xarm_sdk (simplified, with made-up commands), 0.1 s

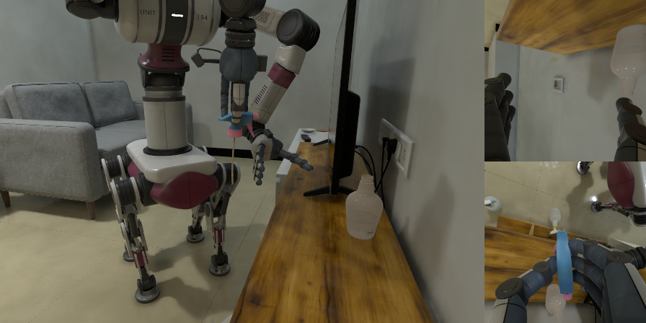R 614 0 318, -25 6 -97, -89 38 26, 9, tips 0 -14 144, 23 12 146, 0 12 146, -23 12 146. L 597 157 158, 93 -11 -34, 13 99 1, 126, tips 0 76 145, 23 -74 146, 0 -74 146, -23 -74 147. Camera 1196 -312 404, -83 47 -28, 49 87 0
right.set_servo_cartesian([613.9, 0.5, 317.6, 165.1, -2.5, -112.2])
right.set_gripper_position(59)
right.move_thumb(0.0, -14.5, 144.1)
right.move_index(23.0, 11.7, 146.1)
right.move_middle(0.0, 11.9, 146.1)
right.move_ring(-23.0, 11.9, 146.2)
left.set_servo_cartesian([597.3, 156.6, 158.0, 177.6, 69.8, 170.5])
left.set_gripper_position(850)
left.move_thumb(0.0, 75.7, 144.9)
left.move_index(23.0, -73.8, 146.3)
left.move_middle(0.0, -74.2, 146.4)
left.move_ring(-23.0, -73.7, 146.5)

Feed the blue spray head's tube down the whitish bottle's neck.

right.set_servo_cartesian([615.4, -4.7, 363.5, 170.5, -1.2, -97.1])
right.set_gripper_position(0)
right.move_thumb(0.0, 6.7, 133.5)
right.move_index(23.0, 0.9, 141.6)
right.move_middle(0.0, 1.1, 141.7)
right.move_ring(-23.0, 1.1, 141.7)
left.set_servo_cartesian([620.2, 186.4, 140.8, 178.2, 70.5, 181.3])
left.move_thumb(0.0, 76.0, 144.8)
left.move_index(23.0, -74.2, 146.4)
left.move_middle(0.0, -73.7, 146.6)
left.move_ring(-23.0, -73.6, 146.9)
